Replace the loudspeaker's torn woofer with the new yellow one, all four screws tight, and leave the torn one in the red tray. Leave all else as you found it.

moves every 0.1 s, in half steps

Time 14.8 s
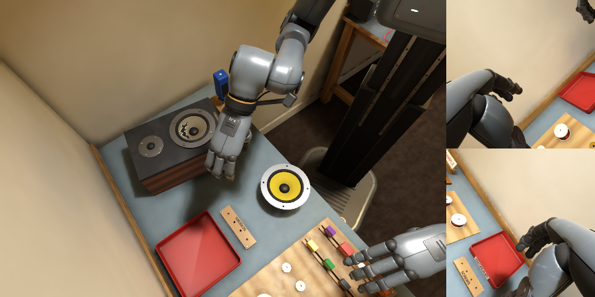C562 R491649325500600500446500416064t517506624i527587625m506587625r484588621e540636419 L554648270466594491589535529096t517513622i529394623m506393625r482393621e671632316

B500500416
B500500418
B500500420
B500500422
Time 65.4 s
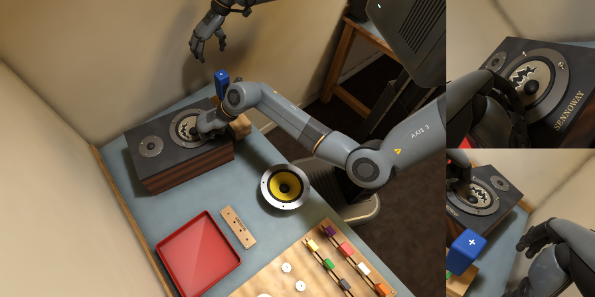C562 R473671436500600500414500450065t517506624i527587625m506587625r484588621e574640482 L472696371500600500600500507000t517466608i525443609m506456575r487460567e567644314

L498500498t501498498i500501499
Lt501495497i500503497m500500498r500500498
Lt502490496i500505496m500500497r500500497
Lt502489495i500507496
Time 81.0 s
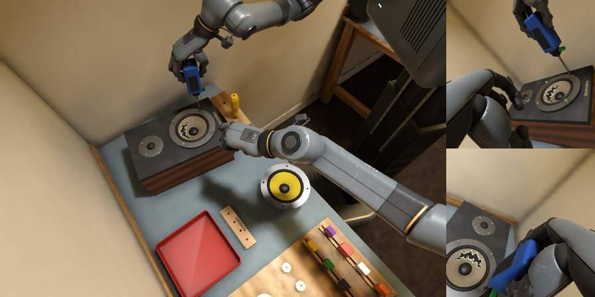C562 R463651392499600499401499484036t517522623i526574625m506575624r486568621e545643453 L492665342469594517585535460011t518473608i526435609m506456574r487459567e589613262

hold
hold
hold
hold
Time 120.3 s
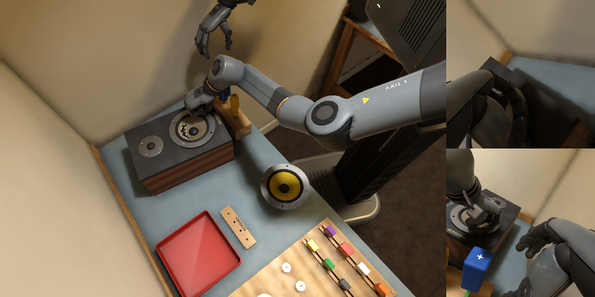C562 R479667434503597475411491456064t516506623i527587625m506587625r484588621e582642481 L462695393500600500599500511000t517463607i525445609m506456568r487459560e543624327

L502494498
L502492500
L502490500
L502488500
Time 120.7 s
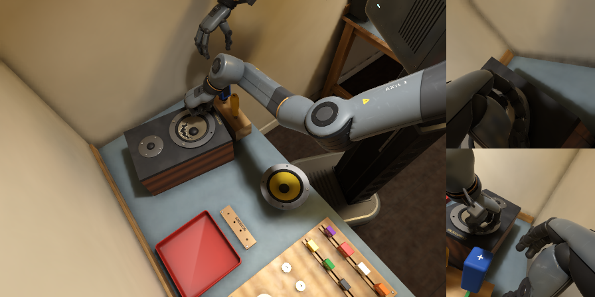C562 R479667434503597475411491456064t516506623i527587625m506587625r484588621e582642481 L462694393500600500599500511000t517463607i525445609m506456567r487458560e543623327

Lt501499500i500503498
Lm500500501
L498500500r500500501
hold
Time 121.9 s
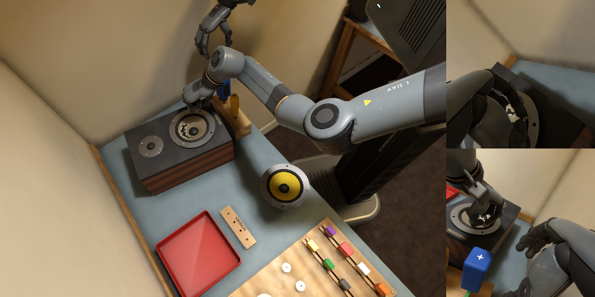C562 R479667434503597475411491456064t516506623i527587625m506587625r484588621e582642481 L463687392500600500599500511000t517464608i525446608m506456568r487458561e541621323

L542478475
L566488458
L582496447e530512414
L588500444e534508415
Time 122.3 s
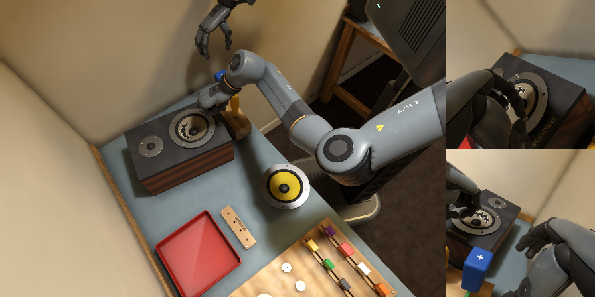C562 R479667434503597475411491456064t516506623i527587625m506587625r484588621e582642481 L478684383500600500599500511000t517464608i525446608m506456569r487458561e546623308

L590502444t500497499e541508420
L590504446m500500499e546508427
L589508448r500500499e549506433
L586518447t501497498e552506438
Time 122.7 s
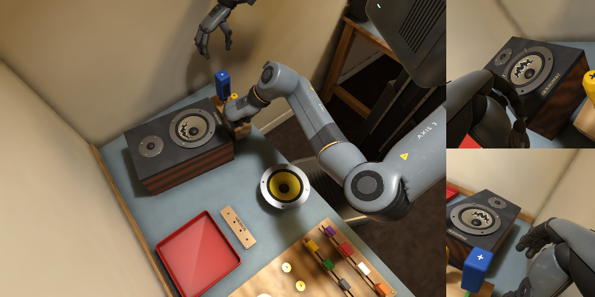C562 R479667434503597475411491456064t516506623i527587625m506587625r484588621e582642481 L497685371500600501599500511000t517464608i525446608m506456568r487458560e556624291

L584530447498500500500m500500499e555506444
L583540449e558506449
L583544449e559502453
L581544452
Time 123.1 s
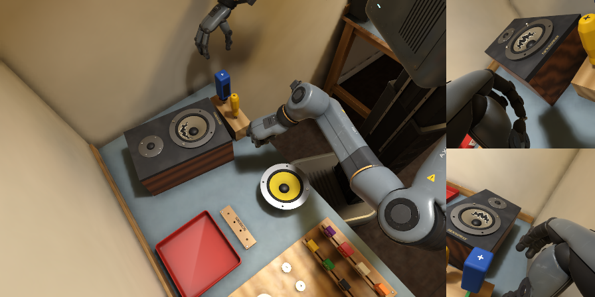C562 R479667434503597475411491456064t516506623i527587625m506587625r484588621e582642481 L515694359499600500599501511000t517464608i525446608m506456567r487458560e568625279

L579544452
L579544452
L571542455
L551542467e535496482
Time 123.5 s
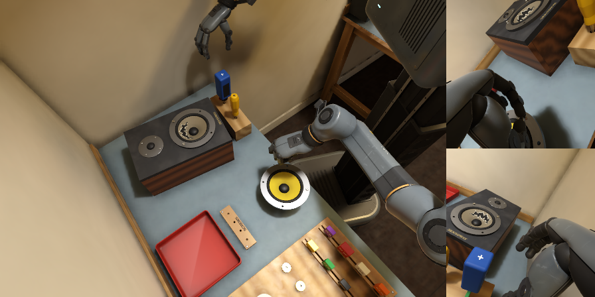C562 R479667434503597475411491456064t516506623i527587625m506587625r484588621e582642481 L531703349500600500599500511000t517464608i525446608m506456567r487458560e582625271

L530542483e515502495
L511534492
L502524500
L498512500
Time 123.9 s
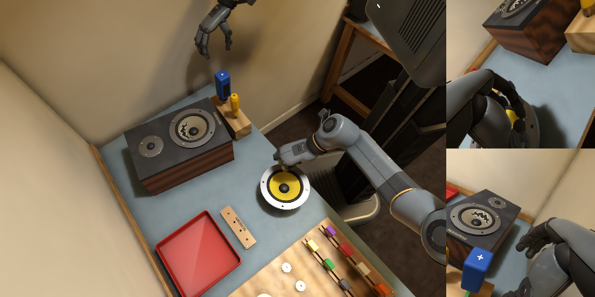C562 R479667434503597475411491456064t516506623i527587625m506587625r484588621e582642481 L533710348500600500599500511000t517464608i525446608m506456567r487458560e585626271

L500504500
hold
hold
L506502501
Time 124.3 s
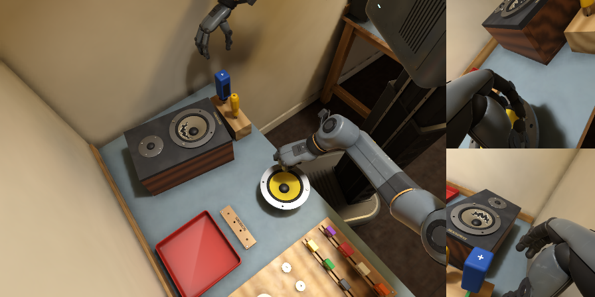C562 R479667434503597475411491456064t516506623i527587625m506587625r484588621e582642481 L534710348500600500599500511000t517464608i525446608m506456567r487458560e585626271

L514506500
L514512500
L508514499
L500512498
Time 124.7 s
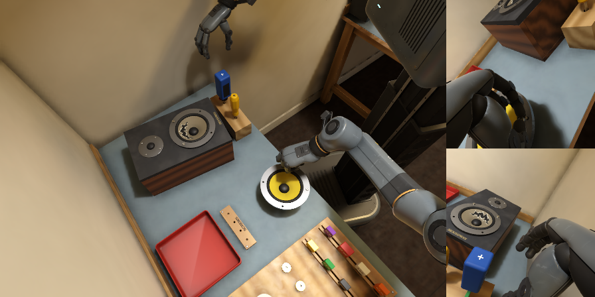C562 R479667434503597475411491456064t516506623i527587625m506587625r484588621e582642481 L536712348500600500599500511000t517464608i525446608m506456567r487458560e586627271

L494510499
L490508500
L487508498
L489508498
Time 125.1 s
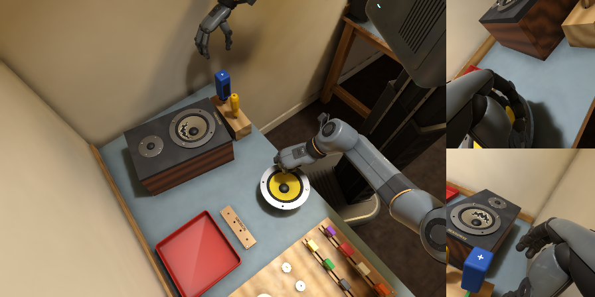C562 R479667434503597475411491456064t516506623i527587625m506587625r484588621e582642481 L534714347500600500599500511000t517464607i525445609m506456567r487458560e586628272

L494506499t500498500i500502499
Lt500499500i500501500
Lt500501500i500499500
Lt500502500
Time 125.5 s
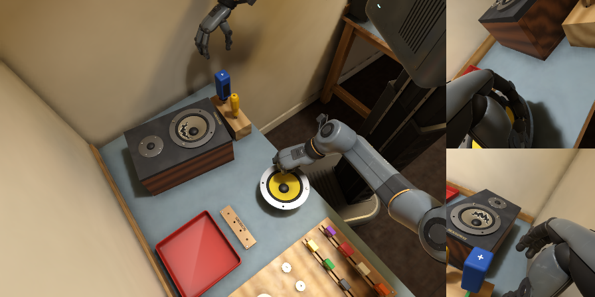C562 R479667434503597475411491456064t516506623i527587625m506587625r484588621e582642481 L533715347500600500599500511000t517464607i525445609m506456567r487458560e585628273

L500500500t500503500i500498500
Lt500503500i500497500
Lt500503500i500494500m500500503r500501503
Lm500500505r500501504
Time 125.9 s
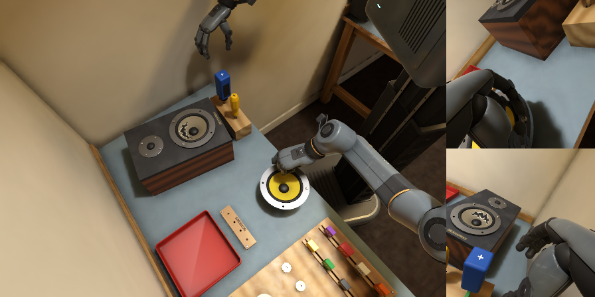C562 R479667434503597475411491456064t516506623i527587625m506587625r484588621e582642481 L533715347500600500599500511002t517467607i525441609m506456569r487459561e585628273

Lm500500506r500501505
Lr500500504
Lm500500503r500500503
L500496500
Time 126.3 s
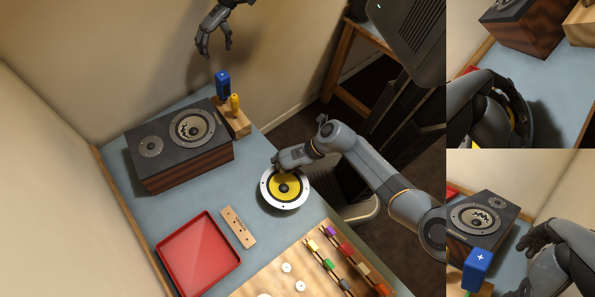C562 R479667434503597475411491456064t516506623i527587625m506587625r484588621e582642481 L533715347500600500599500511004t517468607i525439609m506456574r487459566e585628273

L500488500
R500500498 L502478498
R501500494502500500500 L507470491e499478484
R504500477509498503500 L518460475
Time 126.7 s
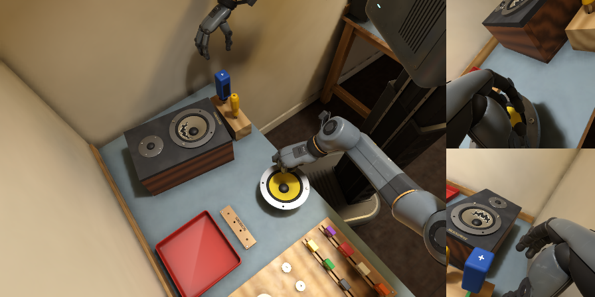C562 R479667433503597476411492456064t516506623i527587625m506587625r484588621e582642481 L534709346500600500599500511004t517468607i525439609m506456575r487459567e585626271

R507500458517496503500 L527452459
R510504441525494504500 L536448447
R513506433529494505500 L537448443
R511512443523494504500 L531458454
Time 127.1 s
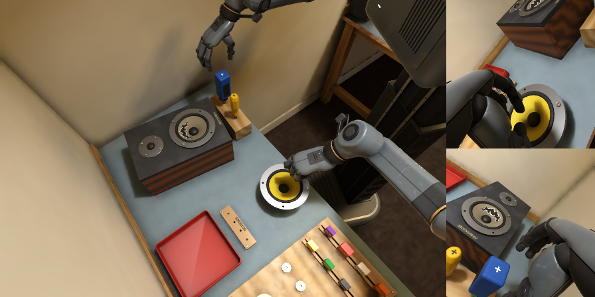C562 R481668422501600492413497451064t516506623i527587625m506587625r484588621e577643479 L541699336500600500599500511004t517468607i525439609m506456575r487459567e594613261

R507516460517496503500 L519472470
R503518481508498501500 L508486488
R499516496 L502496498
hold
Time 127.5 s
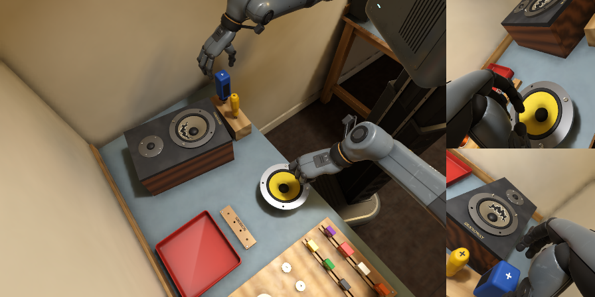C562 R481672417500600500414500450064t516506623i527587625m506587625r484588621e575644477 L543695332500600500599500511004t517468607i525439609m506456575r487459567e598608259

hold
R502500500
hold
hold
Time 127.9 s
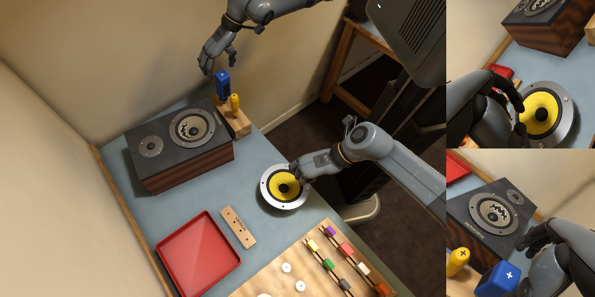C562 R482672417500600500414500450064t516506623i527587625m506587625r484588621e575644477 L543696332500600500599500511004t517468607i525439609m506456575r487459567e598608259

R500506500
R502514500
R504526499
R506536499
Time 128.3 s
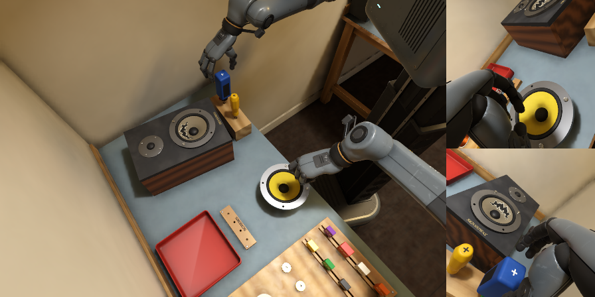C562 R482676417500600500414500450064t516506623i527587625m506587625r484588621e576644477 L543696332500600500599500511004t517468607i525439609m506456575r487459567e598608259

R504544499
R502550500
R502548500
R500542500
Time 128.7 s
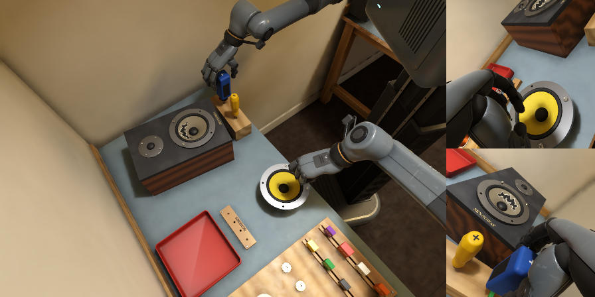C562 R482686417500600500414500450064t516506623i527587625m506587625r484588621e579646475 L543696332500600500599500511004t517468607i525439609m506456575r487459567e598608259

R500530500
R500518500
R500508500
hold
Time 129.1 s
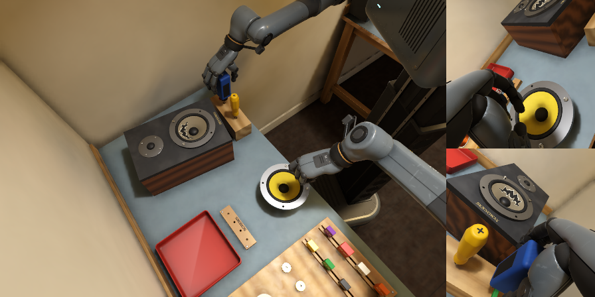C562 R482690417500600500414500450064t516506623i527587625m506587625r484588621e580646475 L543696332500600500599500512004t517468607i525439609m506456575r487459567e598608259

hold
Rt501504500i500499500m500497500r500498500
Rt501506500i500497500m500495500r500496500
Rm500495500
Rt500505500i500497500m500495500r500496500
Rt500504500i500496500m500495500r500495500
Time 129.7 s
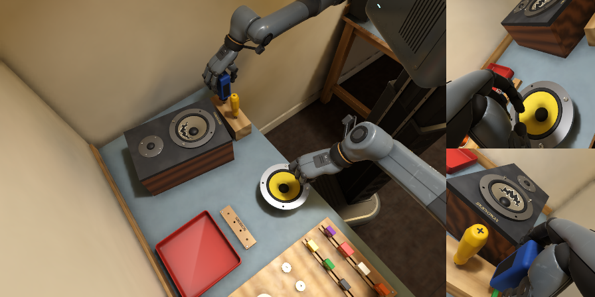C562 R482690417500600500414500450055t517512623i527584625m506582625r484584621e580646475 L543696332500600500599500512004t517468607i525439609m506456575r487459567e598608259

Rt500504500m500495500
Rt500504500i500496499m500495499r500495500
Ri500495499m500495499r500495500
Rt500503500i500495500m500499500r500495500
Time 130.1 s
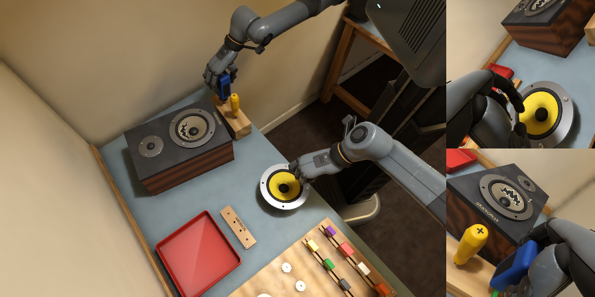C562 R482690417500600500414500450046t517516623i527580625m506577625r485579621e580646475 L543696332500600500599500512004t517468607i525439609m506456575r487459567e598608259

Rt500503500i500495500r500494500
Rt500503500i500496500r501494499
Rt500504500i500495500r501494499
Ri500500501r501494500
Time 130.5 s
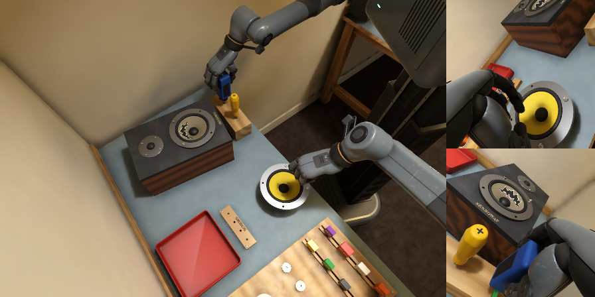C562 R482690417500600500414500450041t517519623i526576625m506577625r485571621e580646475 L543696332500600500599500512004t517468607i525439609m506456575r487459567e598608259

Rt500499500i500499500r500498500
Rt500510498i500493499m500496499r500501500
Rt502523495i499486497m500492498
Rt503532490i499482495m500490497
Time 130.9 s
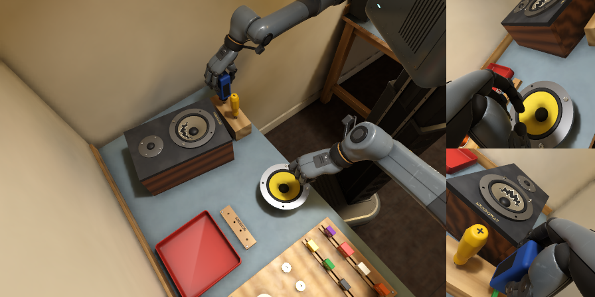C562 R482690417500600500414500450037t517522623i526575625m506576625r485570621e580646475 L543696332500600500599500512004t517468607i525439609m506456575r487459567e598608259

Ri499482495
Rt503530490i498480495m500488497r500498500
hold
hold
R500488500t504530490
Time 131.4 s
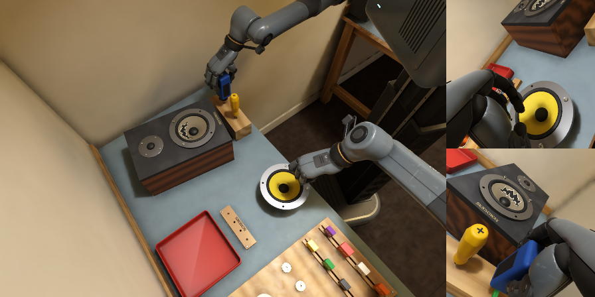C562 R482690417500600500414500450036t516523623i526575625m506577624r485568621e580646475 L543696332500600500599500511004t517468607i525439609m506456575r487459567e598608259

R500474500
R500450500
R500430500
R499418496
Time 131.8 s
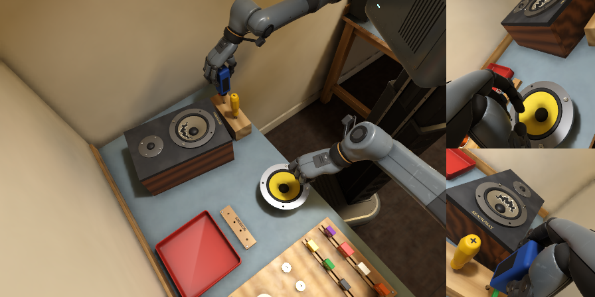C562 R482680417500600500414500450036t516523623i526575625m506577625r486568621e578645476 L543696332500600500599500511004t517468607i525439609m506456575r487459567e598608259

R496418490
R488420478500504500500
R480418465500508500500
R473418452500508500500t506530490
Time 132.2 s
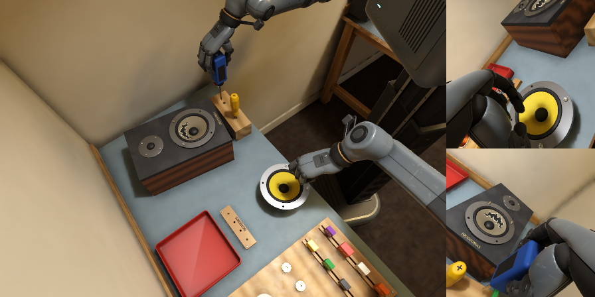C562 R480663413500600500412500452036t516523623i526575625m506577625r486568621e569644475 L543696332500600500599500511004t517468607i525439609m506456575r487459567e598608259

R468418443500510500500
R465426437500512500500
R462438433500512500500
R459458424500514502500
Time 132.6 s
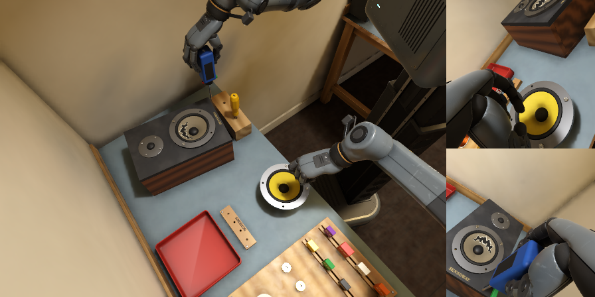C562 R472648399501600500408500460036t517523623i526575625m506576625r486568621e551642465 L543696332500600500599500512004t517468607i525439609m506456575r487459567e598608259

R453478417500514502500
R450492411500516500500
R450496409500516500500
R450498407500516502500
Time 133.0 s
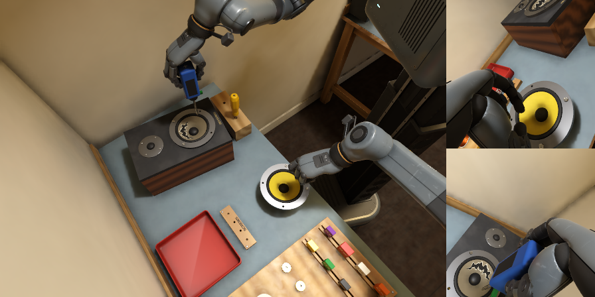C562 R461645380501600500404501471036t517523623i526575625m506576625r486568621e536638448 L543696332500600500599500512004t517468607i525439609m506456575r487459567e598608259

R450498409498516502500
R456502418498516502500
R464506433498512502500
R477508459498508502500
